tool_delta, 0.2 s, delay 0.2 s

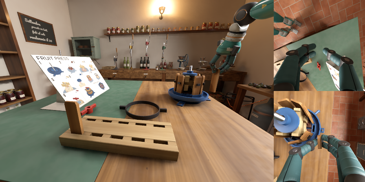R 420 52 537, 3 92 39, 100 -3 -3, 5, tips 0 -10 145, 12 11 146, -12 11 146. L -375 -19 189, -5 100 -4, -84 -2 55, 18, tips 0 18 146, 12 -17 147, -12 -17 146. Base. Head -27 17. Camera 243, 0 30 96, 100 0 0

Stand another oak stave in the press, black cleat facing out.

R546497519494501512495t500514493i500489496m500488495 L500500500500500500499i500500500m500500500
